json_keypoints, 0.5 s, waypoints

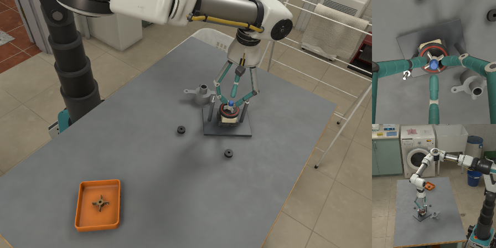R 435 -552 110, 0 0 -100, -42 91 0, 27, tips 0 -20 199, 17 10 199, -17 10 199. Base. Camera 64 -1062 706, 27 59 -76, 94 -34 7
{"arm": {"points": [434.7, -551.9, 230.2, 444.7, -572.8, 110.1, 425.0, -530.3, 110.2], "thumb": [0.0, -19.7, 199.1], "index": [17.2, 10.1, 199.4], "middle": [-17.1, 9.9, 199.1]}, "base": [0.0, 0.0, 0.000]}

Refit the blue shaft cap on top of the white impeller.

{"arm": {"points": [435.2, -551.2, 233.5, 443.3, -568.4, 113.4, 427.0, -533.3, 113.5], "thumb": [0.0, -15.7, 199.1], "index": [13.1, 8.0, 199.4], "middle": [-13.1, 8.0, 199.1]}, "base": [0.1, -0.1, 0.000]}
